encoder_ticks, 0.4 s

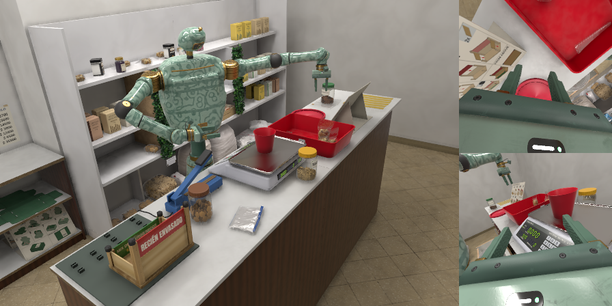R joints 81 43 -120 109 39 36 8, 380 -5 207, 10 99 -4, 100 -10 1, 100. L joints 79 97 -70 52 132 -116 -38, 226 768 272, 14 -6 -99, -52 -85 -2, 51. Torso joints 530. Base. Camera 2046 -571 942, -84 32 -44, 38 92 -5
2969,2537,687,3287,2487,2452,2137,100,2950,3153,1253,2634,3554,732,1618,51,530,0,0,2048

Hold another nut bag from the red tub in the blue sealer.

2969,2537,687,3287,2487,2452,2137,100,2936,3139,1254,2808,3518,828,1659,51,530,0,0,2048
